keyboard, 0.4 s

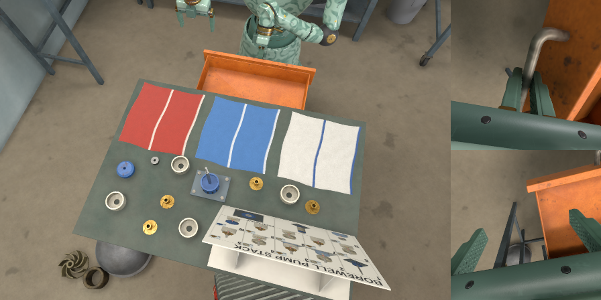R -138 884 902, 0 100 0, 97 0 -25, 110. L 114 1089 896, -12 89 -45, -21 -46 -86, 12. Base. Camera 1821, -3 92 40, 100 3 0

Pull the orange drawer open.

L> d6 w25 i4 l1 x6
